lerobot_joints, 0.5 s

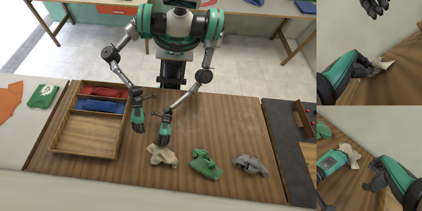R joints 60 45 -64 95 40 -56 47, 602 -148 149, 13 11 -99, 98 12 14, 55, tips 15 12 124, 21 82 125, 4 82 125, -13 82 122, -28 84 109. L joints 52 2 -81 47 -48 -46 115, 671 -35 36, 71 -5 -70, -70 4 -71, 0, tips 15 -45 124, 23 -54 127, 3 -48 126, -13 -47 121, -27 -49 110. Torso joints 312. Base. Camera 892 -28 962, -47 -5 -88, -12 99 1
{"right_j1.pos": 60.0, "right_j2.pos": 44.6, "right_j3.pos": -63.9, "right_j4.pos": 95.2, "right_j5.pos": 40.3, "right_j6.pos": -55.6, "right_j7.pos": 46.8, "right_grip.pos": 57, "right_thumb_x.pos": 15.0, "right_thumb_y.pos": 12.2, "right_thumb_z.pos": 124.2, "right_index_x.pos": 20.8, "right_index_y.pos": 82.0, "right_index_z.pos": 125.2, "right_middle_x.pos": 3.9, "right_middle_y.pos": 81.7, "right_middle_z.pos": 125.2, "right_ring_x.pos": -12.9, "right_ring_y.pos": 82.0, "right_ring_z.pos": 121.8, "right_little_x.pos": -27.8, "right_little_y.pos": 83.9, "right_little_z.pos": 109.4, "left_j1.pos": 51.8, "left_j2.pos": 1.8, "left_j3.pos": -81.2, "left_j4.pos": 46.6, "left_j5.pos": -48.2, "left_j6.pos": -46.4, "left_j7.pos": 114.9, "left_grip.pos": 0, "left_thumb_x.pos": 15.2, "left_thumb_y.pos": -44.9, "left_thumb_z.pos": 123.9, "left_index_x.pos": 23.1, "left_index_y.pos": -54.5, "left_index_z.pos": 126.8, "left_middle_x.pos": 3.3, "left_middle_y.pos": -48.2, "left_middle_z.pos": 126.2, "left_ring_x.pos": -12.9, "left_ring_y.pos": -46.6, "left_ring_z.pos": 121.2, "left_little_x.pos": -27.1, "left_little_y.pos": -48.6, "left_little_z.pos": 109.6, "t1.pos": 311.7, "forward.pos": 0.0, "left.pos": 0.0, "turn_left.pos": 0.0}

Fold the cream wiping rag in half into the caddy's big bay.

{"right_j1.pos": 57.5, "right_j2.pos": 48.7, "right_j3.pos": -60.2, "right_j4.pos": 93.6, "right_j5.pos": 51.8, "right_j6.pos": -48.9, "right_j7.pos": 43.3, "right_grip.pos": 57, "right_thumb_x.pos": 15.1, "right_thumb_y.pos": 12.8, "right_thumb_z.pos": 124.5, "right_index_x.pos": 20.8, "right_index_y.pos": 82.2, "right_index_z.pos": 125.2, "right_middle_x.pos": 3.9, "right_middle_y.pos": 81.8, "right_middle_z.pos": 125.3, "right_ring_x.pos": -12.9, "right_ring_y.pos": 82.1, "right_ring_z.pos": 121.8, "right_little_x.pos": -27.8, "right_little_y.pos": 84.1, "right_little_z.pos": 109.4, "left_j1.pos": 52.3, "left_j2.pos": 10.9, "left_j3.pos": -78.4, "left_j4.pos": 62.3, "left_j5.pos": -41.8, "left_j6.pos": -47.4, "left_j7.pos": 105.1, "left_grip.pos": 0, "left_thumb_x.pos": 19.4, "left_thumb_y.pos": -76.0, "left_thumb_z.pos": 106.7, "left_index_x.pos": 18.9, "left_index_y.pos": -32.7, "left_index_z.pos": 116.9, "left_middle_x.pos": 4.8, "left_middle_y.pos": -37.9, "left_middle_z.pos": 120.5, "left_ring_x.pos": -12.9, "left_ring_y.pos": -46.4, "left_ring_z.pos": 121.1, "left_little_x.pos": -27.1, "left_little_y.pos": -48.5, "left_little_z.pos": 109.5, "t1.pos": 311.7, "forward.pos": 0.0, "left.pos": -0.2, "turn_left.pos": 0.0}
